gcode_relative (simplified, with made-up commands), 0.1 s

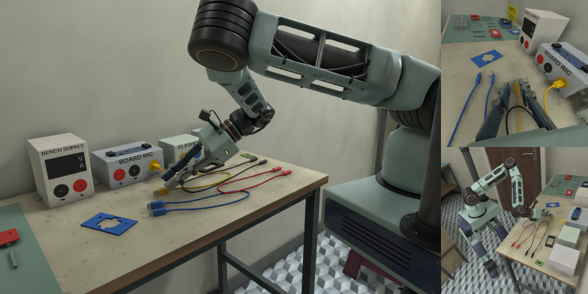R 441 345 46, 19 80 -57, 94 3 35, 24. Camera -280 525 340, 88 -39 -28, -42 -91 -4

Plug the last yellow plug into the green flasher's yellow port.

G91 G1 X0.0 Y0.1 Z-1.0 A0.0 B0.0 C0.5 S18.0
